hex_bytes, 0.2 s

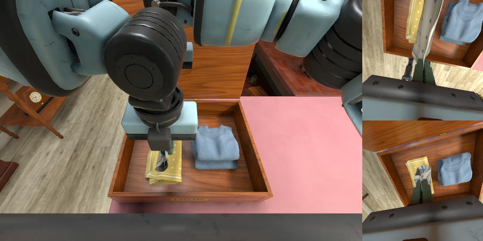R -29 288 356, -1 100 0, 100 1 0, 3. L -31 288 149, 0 100 0, 100 0 -1, 3. Base. Head 0 52. Camera 537, 0 79 62, 100 0 0

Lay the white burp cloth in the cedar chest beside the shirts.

800800800800800800FF6800800800800800800FD57DF9017FB800800
